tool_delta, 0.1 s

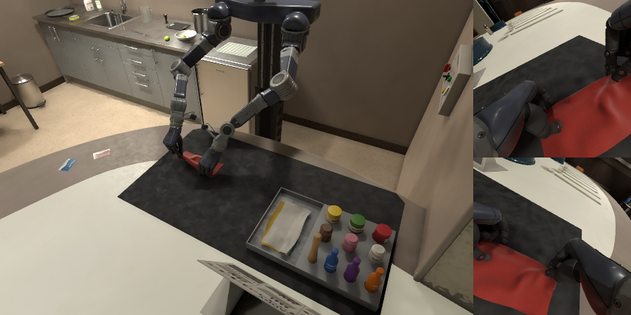R -312 933 1064, 18 98 -11, -52 0 -86, 0, tips 15 39 126, 16 52 126, 6 45 62, -10 43 56, -22 42 51. L -194 972 989, -23 96 14, 54 0 84, 24, tips 15 -20 124, 15 -74 125, 7 -44 74, -10 -41 66, -21 -40 59. Base. Camera 989, -3 67 74, 100 4 0

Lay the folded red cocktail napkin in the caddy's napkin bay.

R500500500t502524491i504479492m500500500r500500500l500500500 L500500500500500500497t500496500i500505500m500500500r500500500l501500499 B500500500
